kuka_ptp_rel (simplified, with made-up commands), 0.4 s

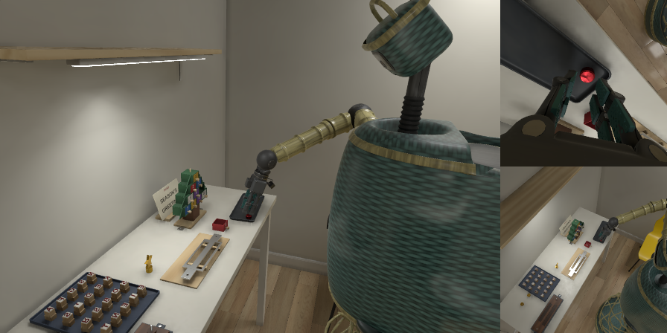R joints 120 77 41 128 -104 -54 21, 592 -369 55, 27 16 -95, -51 86 0, 34. Torso joints 662. Base. Camera 107 846 722, 35 -87 -34, -92 -38 3

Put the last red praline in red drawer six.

PTP_REL {A1 -0.20, A2 -0.22, A3 -0.06, A4 0.00, A5 -0.25, A6 0.22, A7 0.31}
SET_base({forward -0.2, left 0.0, turn_left -0.05})
